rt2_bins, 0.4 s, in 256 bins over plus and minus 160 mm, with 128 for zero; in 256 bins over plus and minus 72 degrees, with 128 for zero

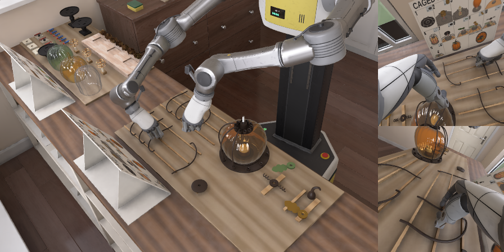R 676 -286 801, -24 5 -97, 21 98 0, 7, tips 17 34 123, 18 68 124, 6 47 80, -11 43 71. L 676 -51 999, -43 -23 -88, -90 3 43, 25, tips 15 -22 122, 17 -79 123, 7 -47 80, -11 -43 71. Base. Camera 1386 620 1903, -51 -51 -69, -63 77 -10

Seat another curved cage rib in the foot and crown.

0 128 128 128 128 128 128 251 129 133 128 129 123 128 128 128 128 128 128 128 128 128 128 128 128 128 193 128 128 128 128 128 128 128 128 128 128 128 128 128 128 128
